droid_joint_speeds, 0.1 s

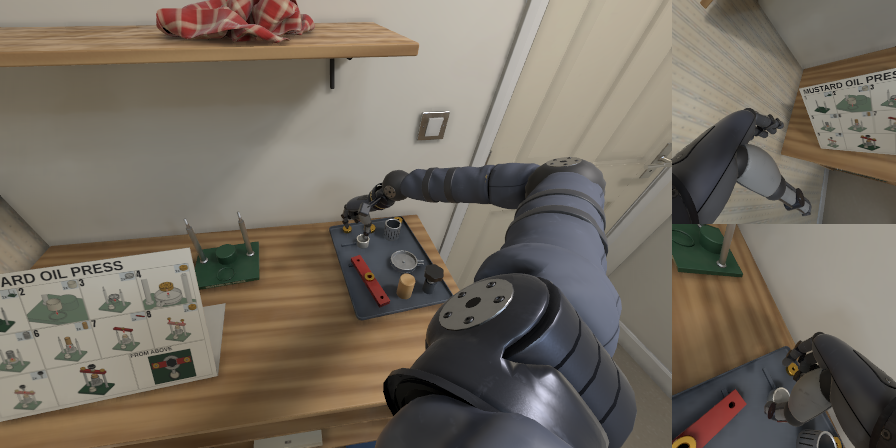R joints 36 88 -60 90 87 -29 2, 482 -552 111, 0 1 -100, 100 0 0, 36, tips 15 12 125, 15 82 126, 6 44 74, -10 40 66, -22 39 60. L joints 89 51 -56 105 68 -98 45, 556 253 428, 0 0 -100, -100 0 0, 96, tips 15 12 123, 21 -106 124, 4 -106 125, -13 -107 122, -28 -104 102. Torso joints 799. Base. Head -47 41. Camera 108 -62 668, 51 -55 -66, -73 -68 0

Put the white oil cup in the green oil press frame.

[-0.13, -0.35, 0.03, -0.85, 0.90, 0.07, -1.21, 0.62, 0.000, 0.000, 0.000, 0.000, 0.000, 0.000, 0.000, 0.000, 0.000, 0.000, 0.000, 0.000, 0.000, 0.000, 0.000, 0.00, 0.00, 0.00, 0.00, 0.00, 0.00, 0.00, 0.00, 0.000, 0.000, 0.000, 0.000, 0.000, 0.000, 0.000, 0.000, 0.000, 0.000, 0.000, 0.000, 0.000, 0.000, 0.000, 0.000, 0.000, 0.000, 0.00, 0.00, 0.00]
